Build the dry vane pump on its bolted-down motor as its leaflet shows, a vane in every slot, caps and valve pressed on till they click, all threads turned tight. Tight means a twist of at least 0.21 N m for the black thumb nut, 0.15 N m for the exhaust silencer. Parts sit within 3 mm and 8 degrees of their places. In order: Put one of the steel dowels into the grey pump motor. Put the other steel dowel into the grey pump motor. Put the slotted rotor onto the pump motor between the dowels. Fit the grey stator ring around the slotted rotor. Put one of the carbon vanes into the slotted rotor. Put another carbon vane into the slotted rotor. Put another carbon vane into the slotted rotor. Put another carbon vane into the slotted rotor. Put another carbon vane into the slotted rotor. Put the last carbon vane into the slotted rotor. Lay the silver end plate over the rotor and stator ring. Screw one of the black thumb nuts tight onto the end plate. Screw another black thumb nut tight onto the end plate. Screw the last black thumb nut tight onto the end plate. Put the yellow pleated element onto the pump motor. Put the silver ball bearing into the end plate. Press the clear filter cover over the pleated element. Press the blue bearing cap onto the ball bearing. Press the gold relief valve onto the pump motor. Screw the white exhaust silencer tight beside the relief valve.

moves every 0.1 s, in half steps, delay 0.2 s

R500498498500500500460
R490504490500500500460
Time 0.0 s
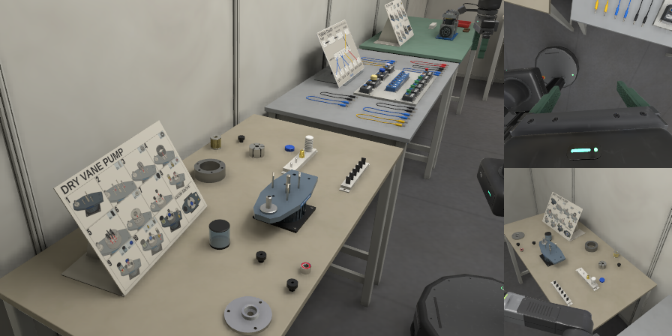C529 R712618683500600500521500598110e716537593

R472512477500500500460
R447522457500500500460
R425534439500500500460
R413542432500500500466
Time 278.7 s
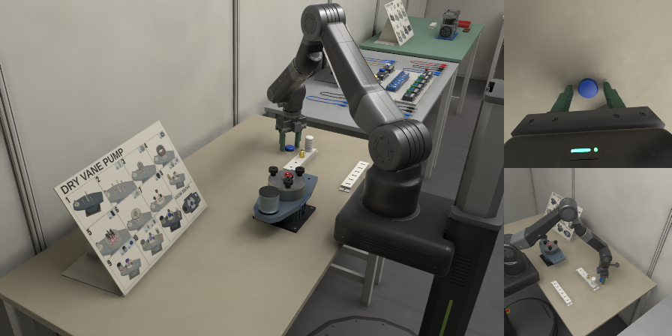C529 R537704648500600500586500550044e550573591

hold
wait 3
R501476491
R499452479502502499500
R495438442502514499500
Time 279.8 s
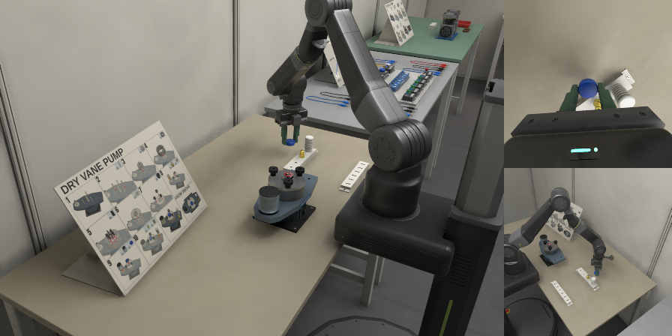C529 R535691633500600501592500539037e551560581

R489460381498532501500
R490460379498532501500
R490460379499532498500
R489460381499532498500
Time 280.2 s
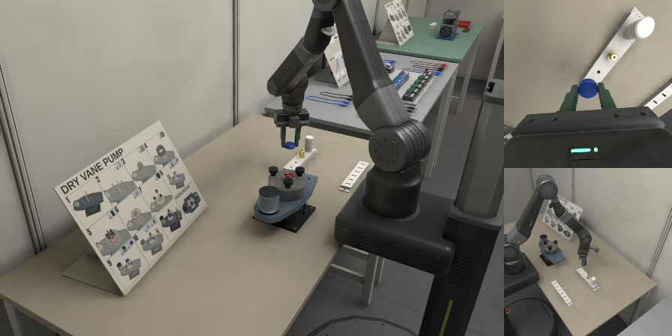C529 R533682607500600501599500514037e552547563

R489462381498532501500
R489462381498532501500
R489460381498532501500
R489460381498532501500
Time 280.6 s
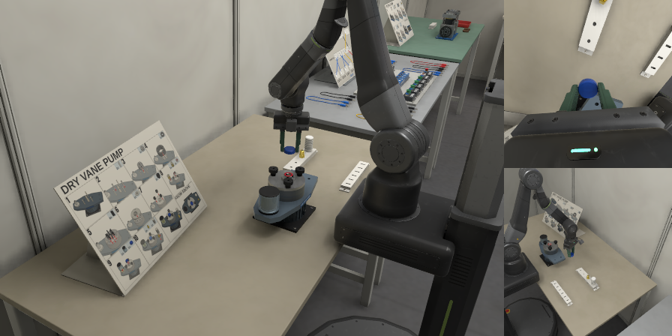C529 R530672578500600501599500486037e558534538

R490462383498532501500
R490468391498538501500
R492474403498540501500
R491490418498524501500
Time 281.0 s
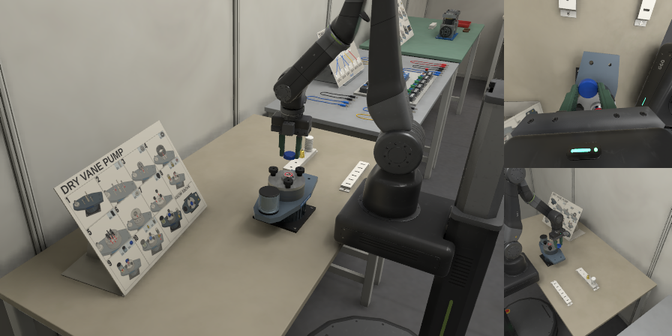C529 R528665555500600501593500464037e566530525

R493508435498508501500
R495524461
R497528484
R497518497
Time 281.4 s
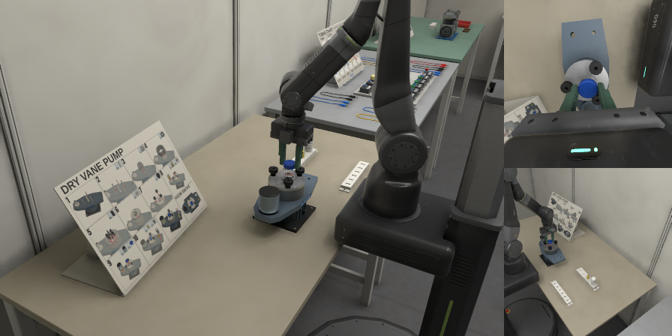C529 R527665538500600501587500450037e570528516

R499506498
hold
hold
hold
